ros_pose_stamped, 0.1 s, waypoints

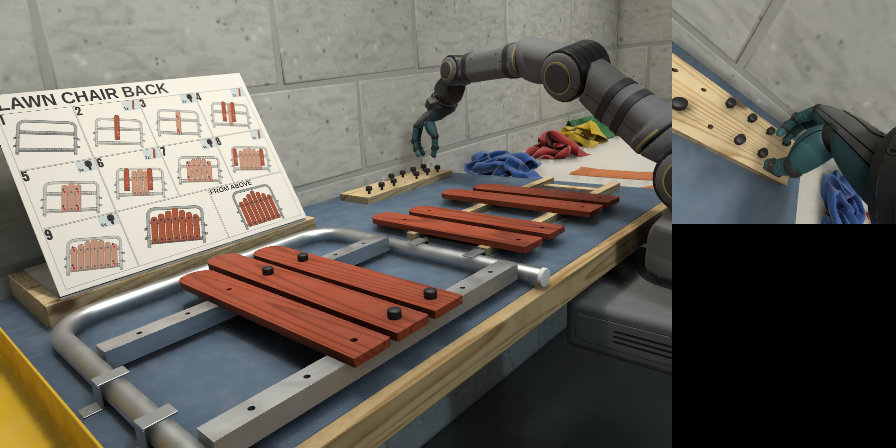R 671 -123 74, -1 0 -100, 98 -19 -1, 34, tips 12 16 105, 20 63 106, 5 63 105. Base. Camera -168 924 289, 73 -63 -27, -67 -73 -10
pose: {position: {x: 0.6712, y: -0.1227, z: 0.0743}, orientation: {x: -0.772, y: -0.636, z: 0.002, w: 0.002}}
gripper: {position: 0.0342}
thumb: {thumb_x: 0.0124, thumb_y: 0.0158, thumb_z: 0.1046}
index: {index_x: 0.0199, index_y: 0.0627, index_z: 0.1056}
middle: {middle_x: 0.0051, middle_y: 0.0626, middle_z: 0.1052}
base: {forward: 0.0000, left: 0.0000, turn_left: 0.000}

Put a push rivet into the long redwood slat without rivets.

pose: {position: {x: 0.6748, y: -0.1302, z: 0.0582}, orientation: {x: -0.775, y: -0.633, z: 0.000, w: 0.000}}
gripper: {position: 0.0339}
thumb: {thumb_x: 0.0124, thumb_y: 0.0159, thumb_z: 0.1046}
index: {index_x: 0.0201, index_y: 0.0621, index_z: 0.1067}
middle: {middle_x: 0.0051, middle_y: 0.0620, middle_z: 0.1051}
base: {forward: -0.0001, left: -0.0002, turn_left: 0.000}
